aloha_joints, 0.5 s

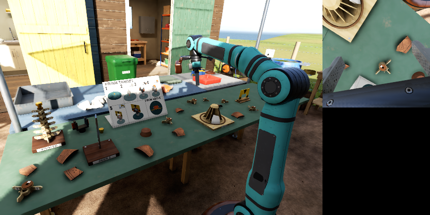R joints 22 2 84 -5 104 -57, 582 -230 302, -19 -2 -98, -56 83 9, 110. Base. Camera 17 684 599, 62 -66 -41, -72 -70 3
[0.380, 0.027, 1.459, -0.094, 1.821, -0.997, 1.00, 0.000, 0.000, 0.000]

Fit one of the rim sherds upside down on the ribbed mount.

[0.628, 0.028, 1.410, -0.186, 1.826, -0.561, 1.00, 0.000, 0.000, 0.000]
